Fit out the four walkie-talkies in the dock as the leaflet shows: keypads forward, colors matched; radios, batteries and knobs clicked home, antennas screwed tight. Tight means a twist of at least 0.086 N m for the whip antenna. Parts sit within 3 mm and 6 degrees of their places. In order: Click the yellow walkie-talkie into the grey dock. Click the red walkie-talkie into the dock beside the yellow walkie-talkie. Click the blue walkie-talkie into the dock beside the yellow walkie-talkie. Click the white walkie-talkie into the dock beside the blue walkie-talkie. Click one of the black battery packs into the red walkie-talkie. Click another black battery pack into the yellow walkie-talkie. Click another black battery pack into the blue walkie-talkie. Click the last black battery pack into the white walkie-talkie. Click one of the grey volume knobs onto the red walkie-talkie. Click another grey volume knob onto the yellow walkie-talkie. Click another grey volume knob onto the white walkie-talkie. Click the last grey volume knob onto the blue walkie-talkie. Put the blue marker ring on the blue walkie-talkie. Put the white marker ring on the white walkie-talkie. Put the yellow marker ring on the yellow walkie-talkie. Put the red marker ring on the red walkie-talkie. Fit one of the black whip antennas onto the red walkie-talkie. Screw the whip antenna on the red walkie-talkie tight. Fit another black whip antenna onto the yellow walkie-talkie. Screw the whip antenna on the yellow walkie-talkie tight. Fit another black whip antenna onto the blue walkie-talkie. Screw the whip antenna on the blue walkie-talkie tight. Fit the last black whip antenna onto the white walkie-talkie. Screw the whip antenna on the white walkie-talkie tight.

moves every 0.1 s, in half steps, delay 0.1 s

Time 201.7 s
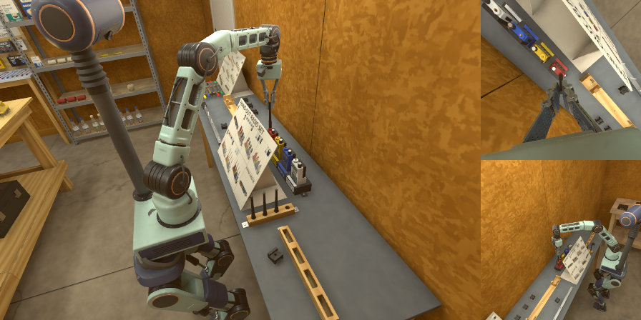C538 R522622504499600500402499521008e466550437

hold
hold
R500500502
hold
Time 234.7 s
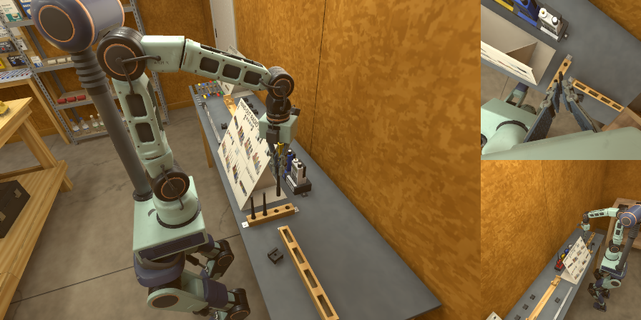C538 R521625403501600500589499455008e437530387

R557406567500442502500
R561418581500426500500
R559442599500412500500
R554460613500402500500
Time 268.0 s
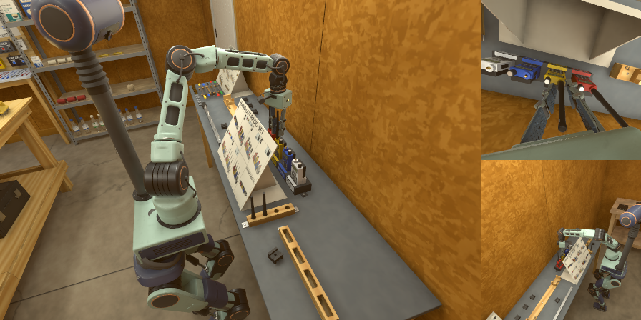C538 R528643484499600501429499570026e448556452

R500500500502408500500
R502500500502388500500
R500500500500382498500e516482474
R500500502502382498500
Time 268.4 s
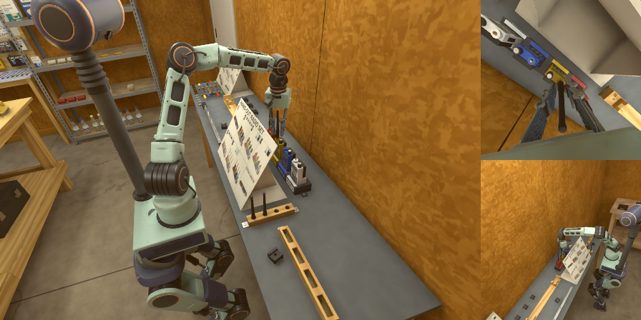C538 R528643484499600501402498520026e451553448

R498500500502384500500
R502498498500382500500
R500498500500382500500e516490480
R498500502502382500500
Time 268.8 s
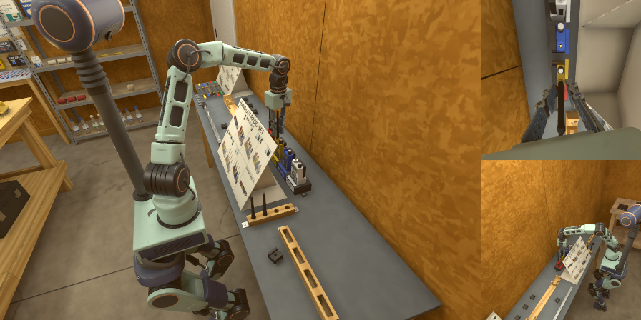C538 R528643484499600501422499438026e455549442

R498500502502390500474
R502500498500432500500
R500500500
hold
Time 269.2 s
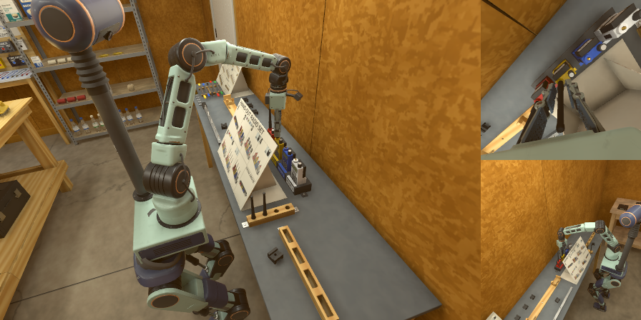C538 R528643484498600500484500401026e458548438

hold
hold
hold
hold
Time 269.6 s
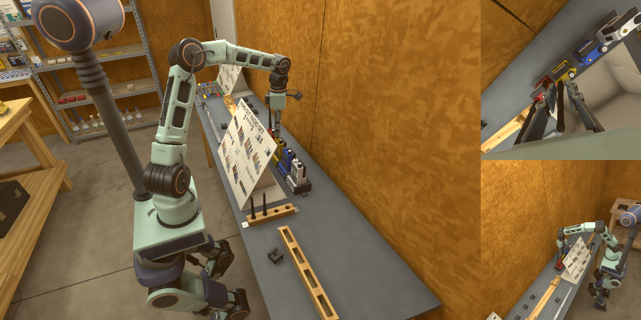C538 R528643484498600500485500401019e458548438

hold
hold
R500500500500508500500
R500500500500548500500
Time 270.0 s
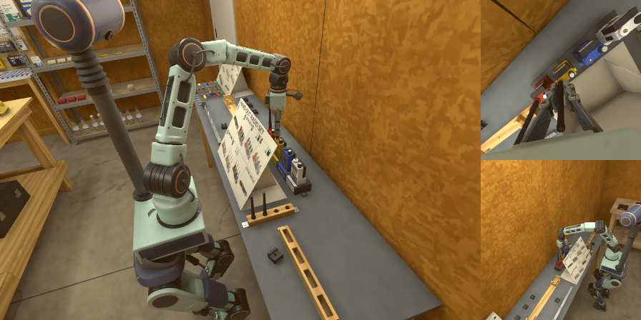C538 R528643484498600500485500401013e458548438

R502500500500592500500
R500500500500614500500e480512524
R500500500498618500500
R498500500498620500500
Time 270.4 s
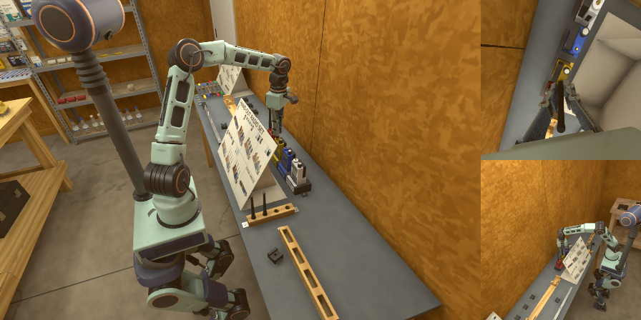C538 R528643484498600501435500424014e456549441

R500500500498620500500
R500500498500620500500e480518530
R500500498500620502500
R500500500498618502500
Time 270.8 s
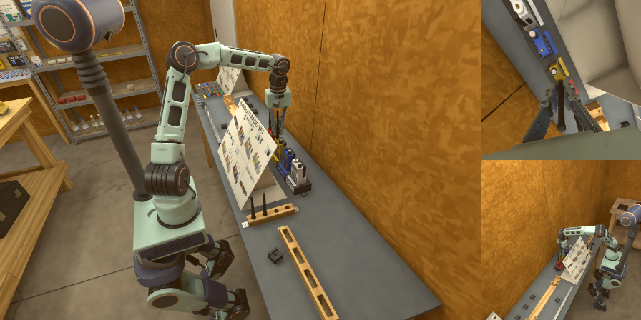C538 R528643484499600501401499514014e450553448

R500500500498610502500
R500500500498568500500
R500500500500526500500
R500500500500506500500
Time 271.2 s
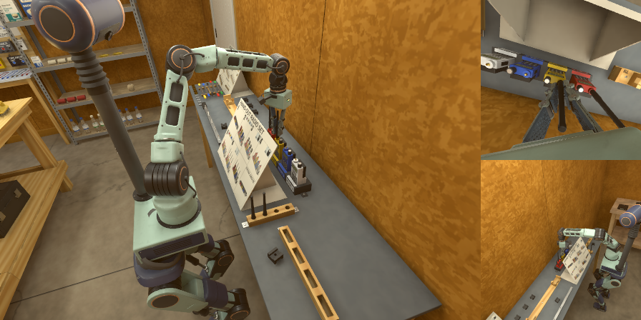C538 R528643484499600501427499568013e448556451

hold
R500500500500500500513
hold
hold
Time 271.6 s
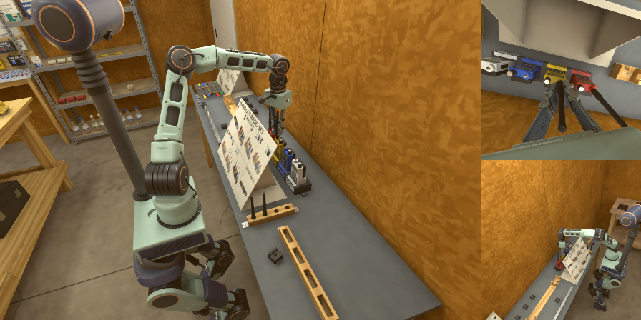C538 R528643484499600501429499570014e448556452

hold
R500500500500492500500
R500500500500452500500
R502500500500408500500e512486482
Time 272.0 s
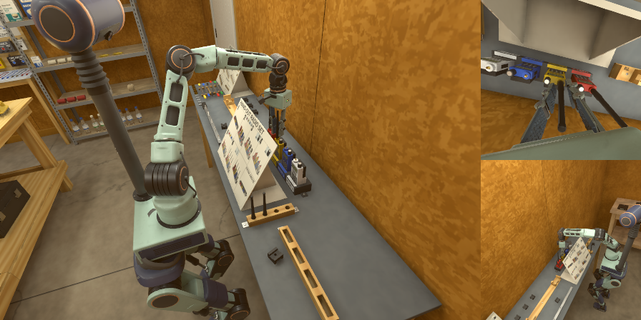C538 R528643484499600501427499569026e448556451

R502500500502386500500
R500500502502382500500
R500500500502380498500
R500500500502382498500
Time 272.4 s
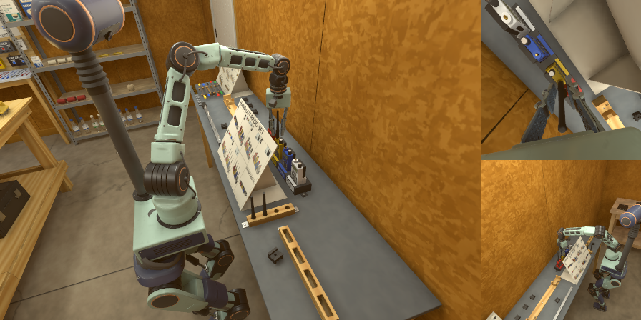C538 R528643484499600501401499488026e453551445

R498500500500382500500e516488478
R500498500500382500500
R500500502502382500500
R500500500502388500474
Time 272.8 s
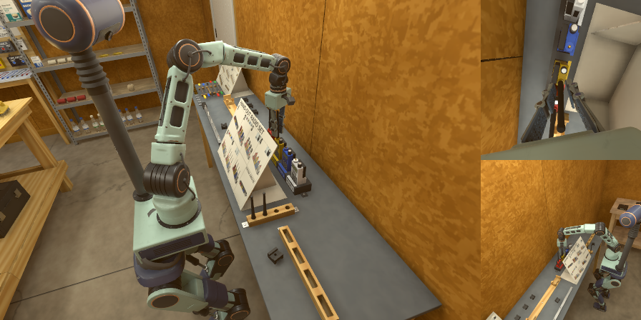C538 R528643484498600500437499422026e456549441

R500500500500430500500
R500500502500476500500
R500500500
hold
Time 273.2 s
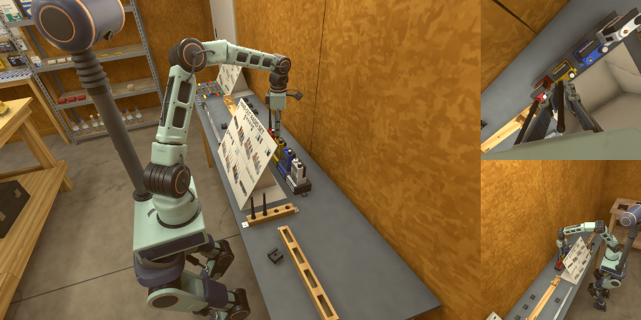C538 R528643484498600500486500401014e458548438

hold
R500500500500508500500
R500500500500548500500
R500500500500594500500e482508522
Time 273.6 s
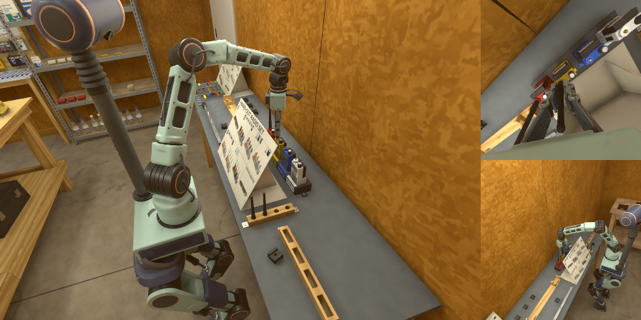C538 R528643484498600500484500401013e458548438

R500500500500614500500
R500500500498620500500
R500500500498618502500
R500500500498620502500
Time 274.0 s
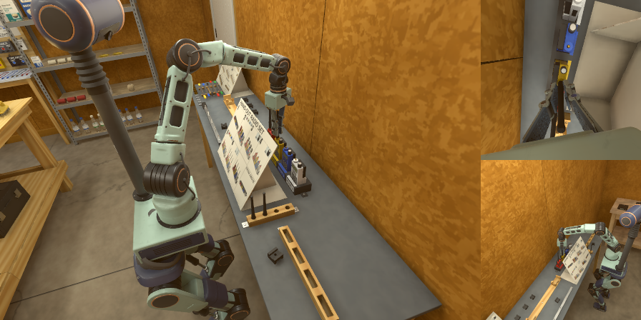C538 R528643484499600501420500440014e455550442

R500500500498618500500e478520530
R500500500498618500500
R500500500498620500500
R500500500498612500500
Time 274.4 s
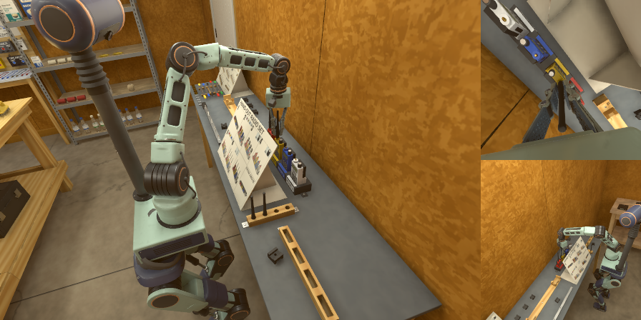C538 R528643484499600501403499523014e451553448

R500500500500570500500
hold
hold
R500500502500502500500
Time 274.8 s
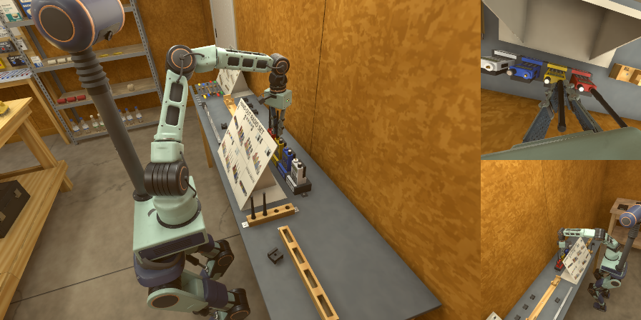C538 R528643484499600501428499570013e448556451

hold
hold
R500500500500500500513
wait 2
R500500500
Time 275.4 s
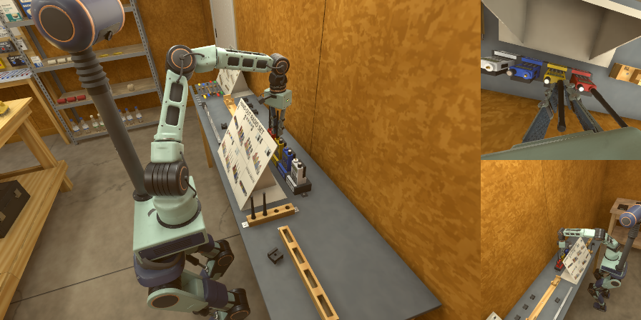C538 R528643484499600501428499570020e448556452

R500498500
R500484500
R500464500e498496496
R500434498e498490488
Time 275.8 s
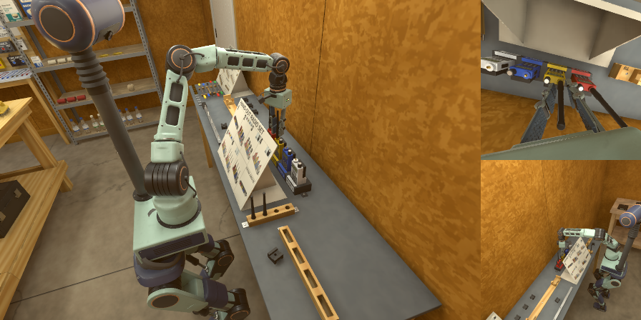C538 R528642484499600501428499570026e448556451

R500408498500498500500e502482480
R500386494500496500500
R500380492500492502500
R500374484500486502500
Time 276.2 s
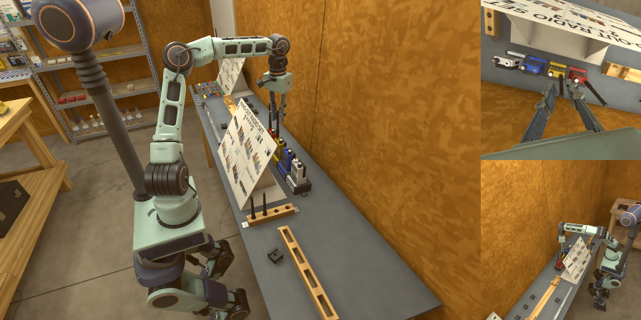C538 R528623484500600501427499569026e448552447

R498376474500478500500
R493386460500466500500
R491402446500452502500
R491426426500434502500
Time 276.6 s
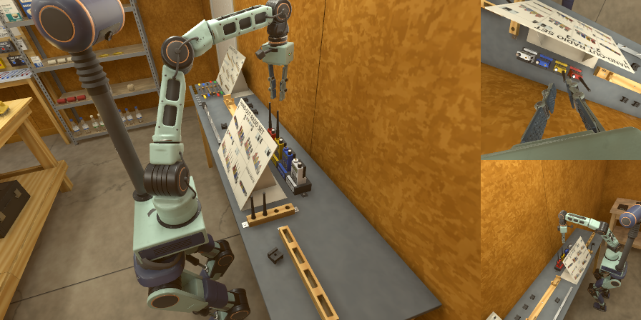C538 R527597478500600501417499556026e451546439

R487452410500418500500
R485480398500408500500e471454416
R482498390500400500500e469456402
R482516386498396500500
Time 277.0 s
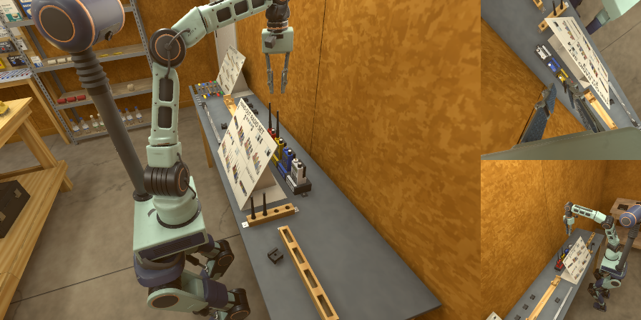C538 R525585460499600501400499502026e448537423

R482526386498398498500
R482534388500398500500
R482540388500398500500
R484548390498398500500
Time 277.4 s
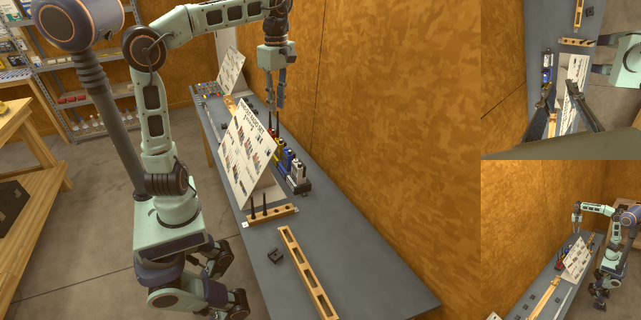C538 R521590435500600501427500431026e443530395

R482556390498398500500e496514368
R483568396498402500500e500526364
R485580404500412500500e502534376
R487594420500426500500e503534400
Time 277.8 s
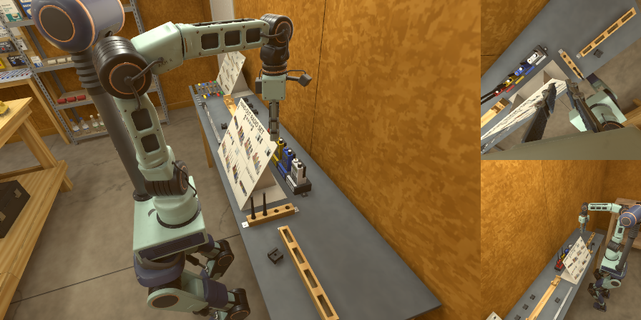C538 R518602411500600500494500400026e442533366

R489608436500440500500e507532424
R493614460498460500500e511522456
R494610478498478500500e516512480
R496586490500490500500
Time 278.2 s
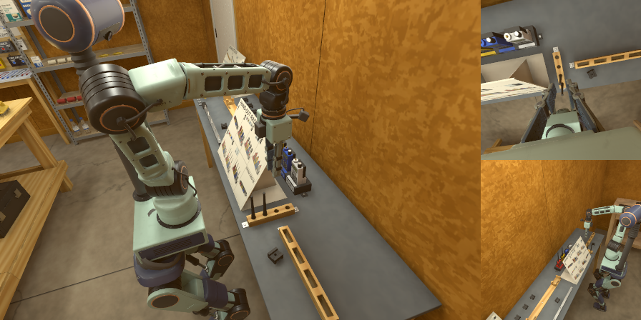C538 R516625397499600501538501408026e444540349

R498554496500496498500
R500526500
hold
hold
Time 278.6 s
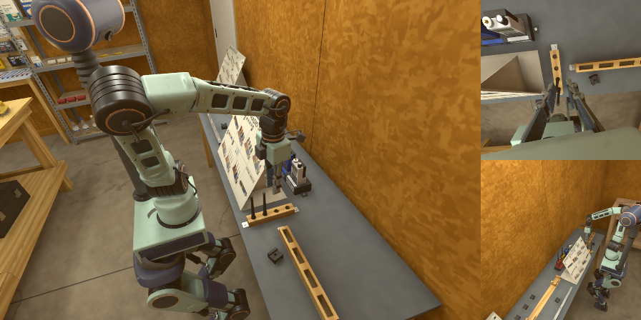C538 R515639395500600500543500410026e446540349

hold
B496502500
B484505500
B469510500
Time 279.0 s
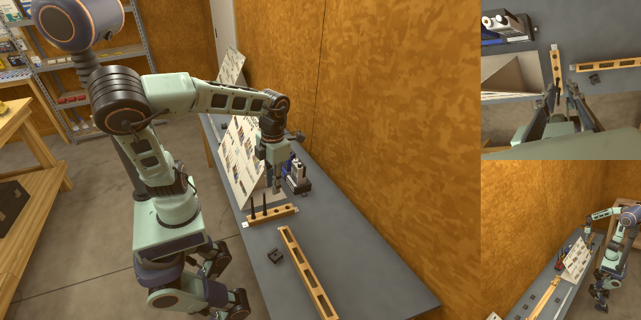C538 R515639395500600500543500410026e445540349

B460512500
B462512500
B475508500
B490503500
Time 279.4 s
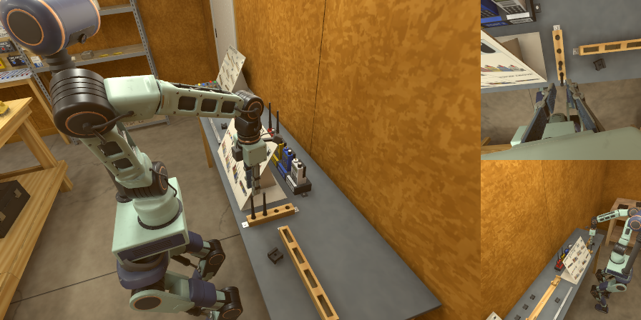C538 R498638395500600500543500410026e430540349

hold
hold
hold
hold
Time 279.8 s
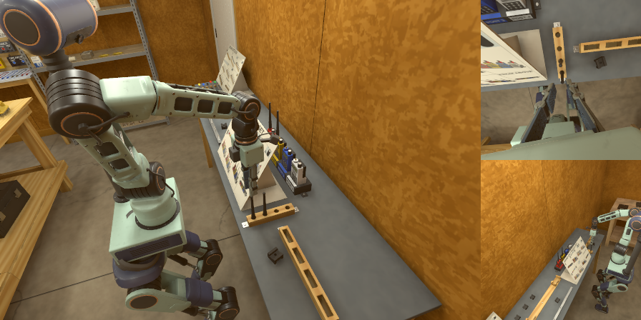C538 R497639395500600500543500410026e427540349

hold
R510502504500490500500
R520504508500478500500
R538508511500460500500
R546512515500450500500
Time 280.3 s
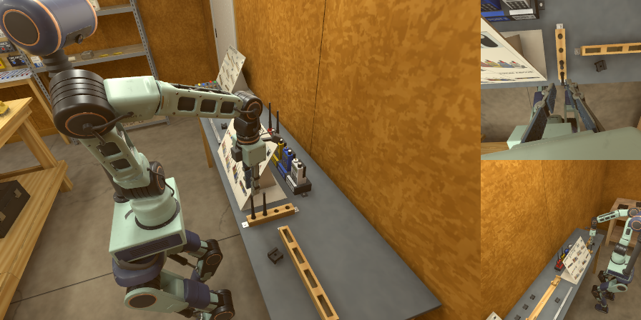C538 R499639396500600500550500413026e430541349

R540518513500456500500e560524485
R524518508500472500500
R510510504
hold
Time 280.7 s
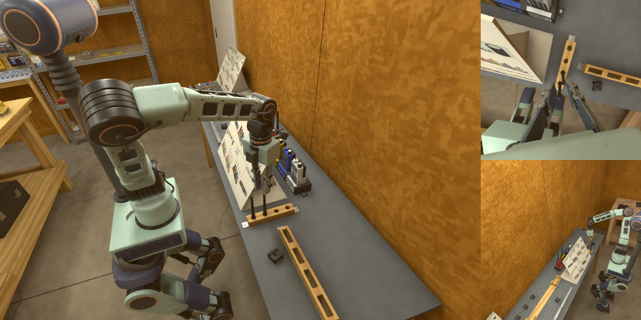C538 R507642398499600500574501432026e442545346

R500500500500500498500
hold
R502504498500500500500
R504516496
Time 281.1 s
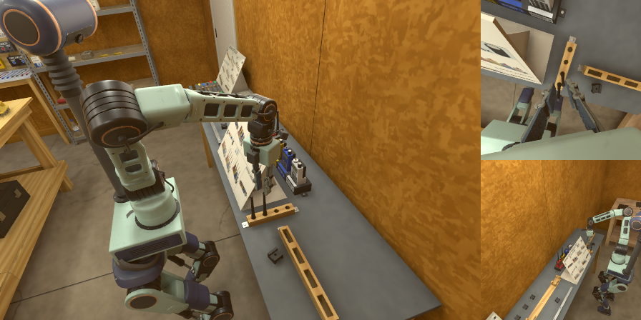C538 R507642399500600500574500433026e443545346

R508532494500500498500
R506542494
R502542498
R500528500
